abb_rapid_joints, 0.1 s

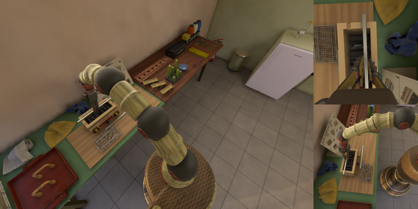R joints -8 44 22 60 14 56 -99, 760 154 142, -3 20 -98, 99 15 0, 11. Torso joints 252. Base. Camera 36 145 953, 43 -38 -82, -66 -76 1
MoveAbsJ [-7.5,43.5,21.8,59.6,14.3,55.8,-99.0], vmax, fine, tool0;
g_MoveTo 10.7;
Set_torso [252.0];
Set_base [0.0,0.0,0.0];

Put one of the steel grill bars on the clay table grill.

MoveAbsJ [-7.5,43.8,22.0,59.5,14.4,55.5,-99.2], vmax, fine, tool0;
g_MoveTo 0.2;
Set_base [-0.1,-0.2,0.0];
